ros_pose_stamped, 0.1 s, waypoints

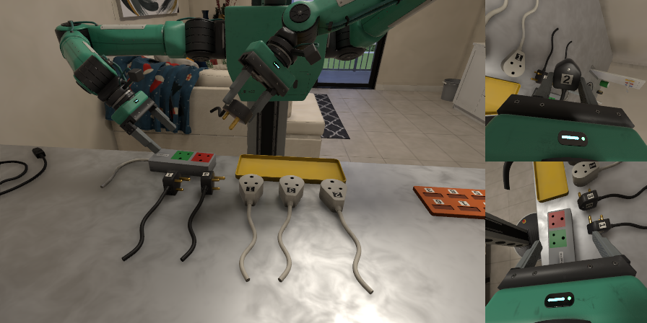R 428 -316 110, 2 66 -75, 99 -13 -8, 104. L 544 -113 227, 42 -60 -68, 16 -69 70, 49. Camera 1086 -104 409, -87 -1 -50, 0 100 -1
right_pose: {position: {x: 0.4278, y: -0.3161, z: 0.1099}, orientation: {x: -0.713, y: -0.606, z: -0.237, w: 0.260}}
right_gripper: {position: 0.1037}
left_pose: {position: {x: 0.5445, y: -0.1131, z: 0.2271}, orientation: {x: 0.904, y: 0.155, z: 0.170, w: 0.359}}
left_gripper: {position: 0.0492}

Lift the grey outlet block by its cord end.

right_pose: {position: {x: 0.3951, y: -0.3312, z: 0.0756}, orientation: {x: -0.706, y: -0.581, z: -0.308, w: 0.263}}
left_pose: {position: {x: 0.5371, y: -0.1033, z: 0.2383}, orientation: {x: 0.923, y: 0.026, z: 0.082, w: 0.375}}
left_gripper: {position: 0.0397}
